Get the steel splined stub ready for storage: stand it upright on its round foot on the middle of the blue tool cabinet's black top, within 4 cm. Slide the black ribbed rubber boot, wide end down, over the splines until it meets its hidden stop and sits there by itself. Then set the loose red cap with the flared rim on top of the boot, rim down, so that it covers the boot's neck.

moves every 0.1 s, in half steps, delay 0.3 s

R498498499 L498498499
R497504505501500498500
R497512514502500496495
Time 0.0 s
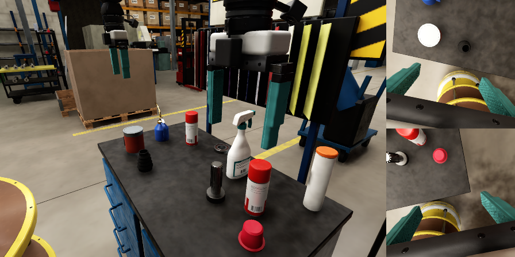C523 R519536329500600500556500417110e438462294 L433531450500600500556500417110e367458391

R495526531505498494500
R492544550507496490491
R492554563509496487500
R493560571512496486496
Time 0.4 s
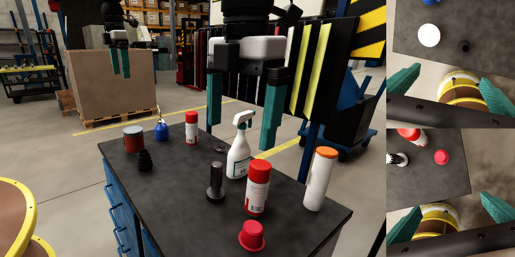C523 R519540333502600502557500418105e437461295 L433531450500600500556500417110e367458392

R492562572513496484500
R492562572513498484496
R492562572513496484500
R492562572513496484496
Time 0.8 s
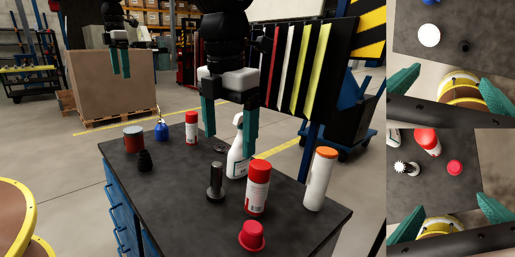C523 R518553348513599510559500419097e436461298 L433531450500600500556500417110e367458392

R492562572512496486500
R492562572512496486496
R492562572513496484500
R492562572513496484496
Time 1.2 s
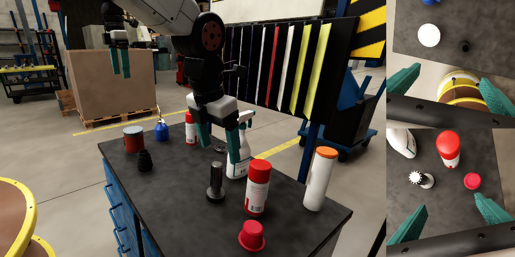C523 R516568365523596519562501421089e437463304 L433531450500600500556500417110e367458391

R491560570512496486500
R494554564510498485500
R494542551509498487500
R496526534506498492500
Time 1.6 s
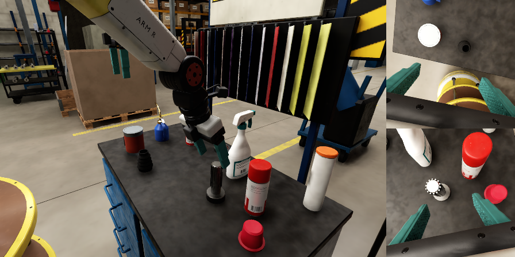C523 R515582381532590528564501423081e440468314 L433531450500600500556500417110e367458391

R497514514
R498506504501500498500
hold
hold
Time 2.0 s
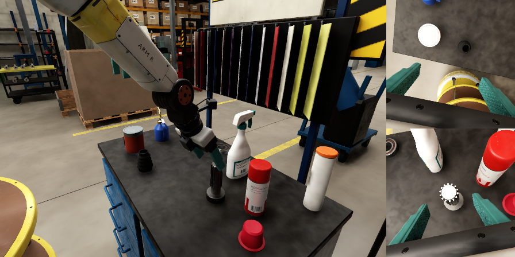C523 R514589390537587532565500424081e440472322 L433531450500600500556500417110e367458391

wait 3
R497496496
hold
hold
R501500498500500500496
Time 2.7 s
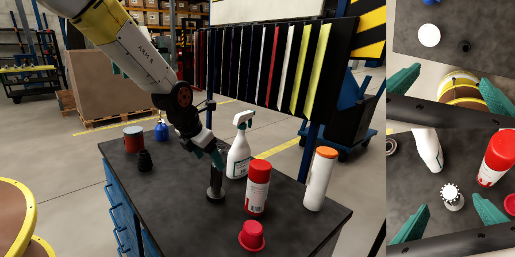C523 R514589390538587532565500424081e439472322 L433531450500600500556500417110e367458391

R504510502
R510524507500500500489
R519542515
R526558520501498498482
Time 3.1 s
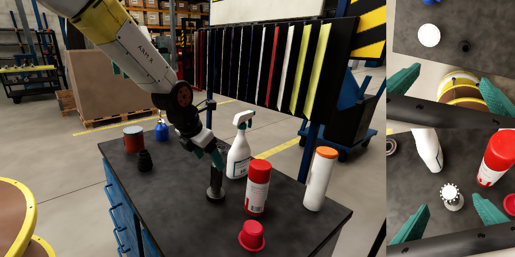C523 R515591390538587532565500424081e440472323 L433531450500600500556500417110e367458391

R526560520
R522552518500500500495
R516538513
R510524507
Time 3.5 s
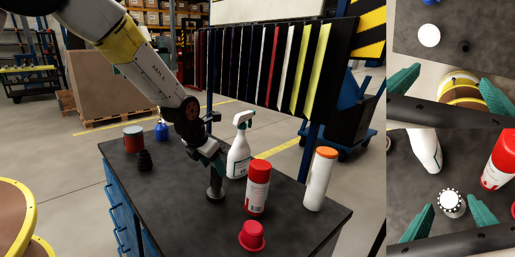C523 R520602394538587532565500424063e446482328 L433531450500600500556500417110e367458391

R505510503503500499500
R500502500
hold
R498498499500500500460
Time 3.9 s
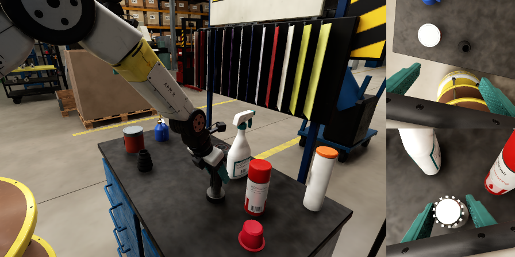C523 R523608396538587533565500424058e450488331 L433531450500600500556500417110e367458391

R498498499500500500460
R498498499500500500460
hold
R499498497500500500463
hold
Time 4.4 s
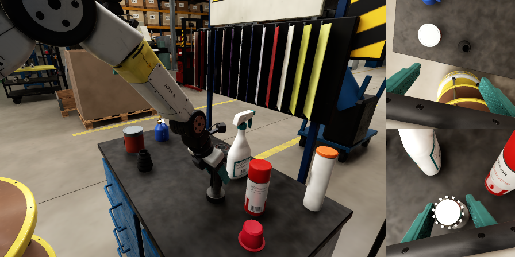C523 R523608397538587533565500424048e450488331 L433531450500600500556500417110e367458391

R498496499
R498484499
R498470499
R500456500501500498500
R500456500
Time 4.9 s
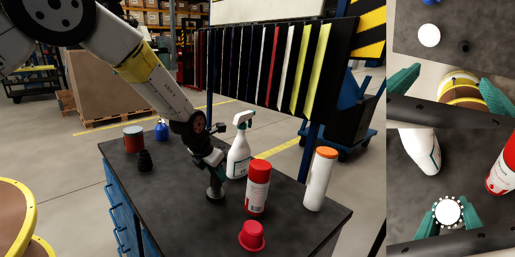C523 R523608396538587532565500424034e449488331 L433531450500600500556500417110e367458391

R498464499
hold
hold
hold
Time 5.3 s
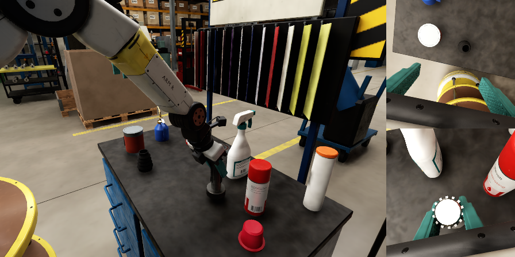C523 R523602397538587532565500424034e448484329 L433531450500600500556500417110e366458391

hold
R494490508
R487486520
R479484541
R473482556
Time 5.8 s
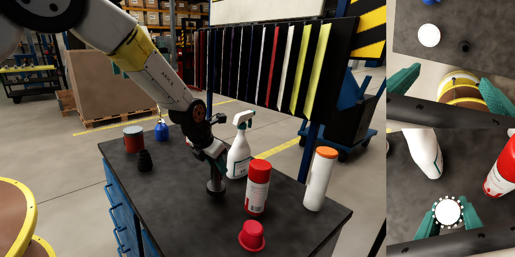C523 R522601397538587532565500424034e447484329 L433531450500600500556500417110e366458391

R465482572
R460482581
R459484587
R459486587
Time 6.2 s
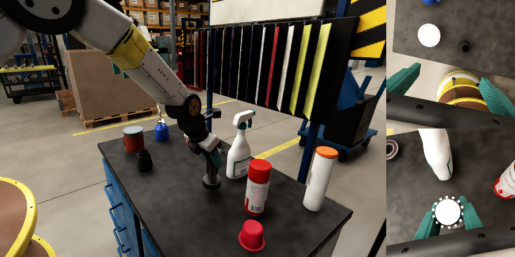C523 R518599407538587532565500424034e442485338 L433531450500600500556500417110e366458391

R461492584
R460498581
R466512566
R475524548
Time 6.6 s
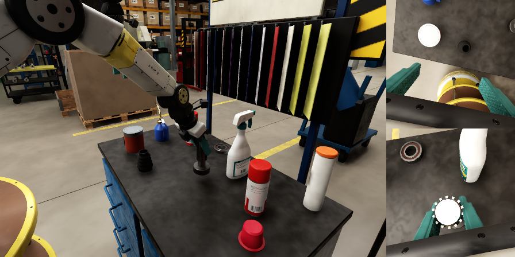C523 R509598427538587532565500424034e435491350 L433531450500600500556500417110e366458391

R488530523
R495526506
R499518497
R499508497
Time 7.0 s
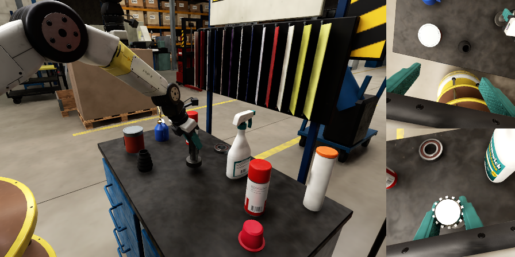C523 R503603441538587532565500424034e432500358 L433531450500600500556500417110e366458391

R498500495
hold
hold
hold
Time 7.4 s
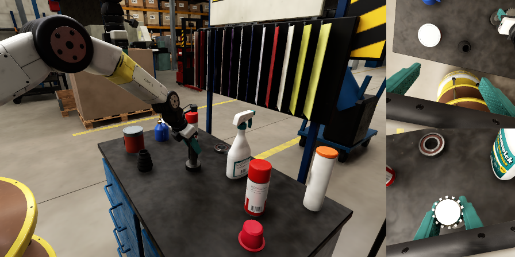C523 R503608442538586533565500424034e432502359 L433531450500600500556500417110e366458391

R499510497500500500528
hold
hold
L499500497
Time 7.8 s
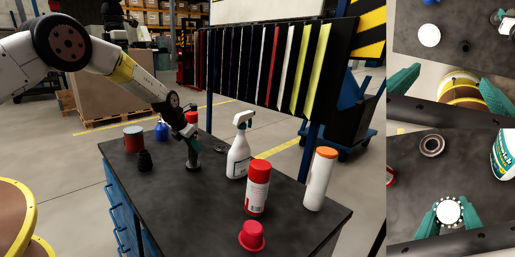C523 R503607442538586533565500424034e432501359 L433531450500600500556500417110e367458391

hold
hold
R497496496
R493484492
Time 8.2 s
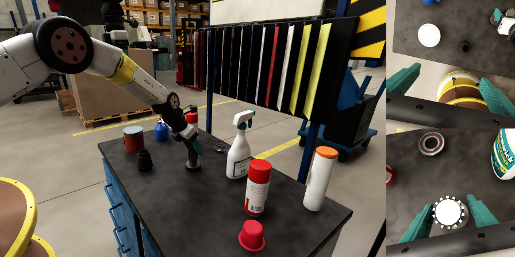C523 R503608442538586533565500424062e432502359 L433531450500600500556500417110e367458391

R485468485
R476444476500500500503
R469426468500500500504 L500500496
R469422459 L501512494502500496500
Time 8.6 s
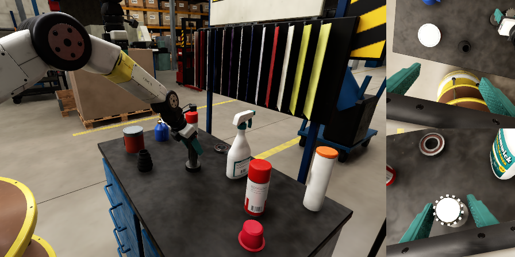C523 R501603440538586533565500424062e431498358 L433531450500600500556500417110e366458391

R476430451499502502508 L503530490505500494495
R498454434499504502500 L507554486507498490500
R521482421499504502503 L512578481509498487491
R537502411500504500500 L514590482513498484500
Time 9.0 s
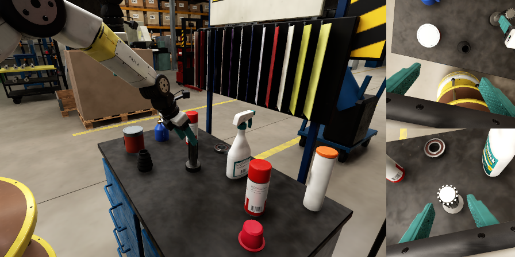C523 R495589432538586533565500424070e424482350 L433535449502600501556500417110e365457390

R544510406500506500504 L513594480514498482488
R546514402500506500500 L514596478514500482500
R546514402500504500503 L514596478514500482496
R548514403500504500500 L514596478512498481500
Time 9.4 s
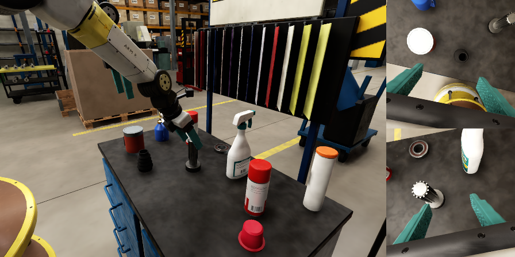C523 R502588414539586531562500422077e428475340 L436555446513599510558500418097e362455388

R548514403500506500504 L513596480512498481496
R546518402499506502500 L512598481514498482500
R545518404500506500503 L513596480514498482497
R545524404500506500500 L513592480514500482500
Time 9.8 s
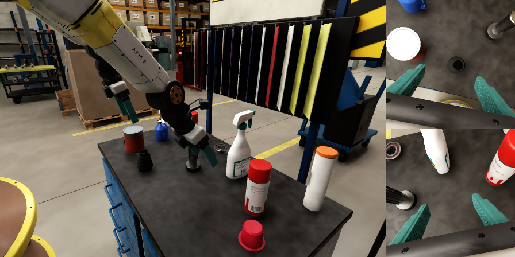C523 R515592389541586530558500419084e436473329 L440580441527594520559500419089e365457389

R543530408500504500504 L509584482511500483500
R544536410500504500500 L507562486508498488500
R541542413500506500503 L505538491506498492500
R539542416500506500500 L501516494
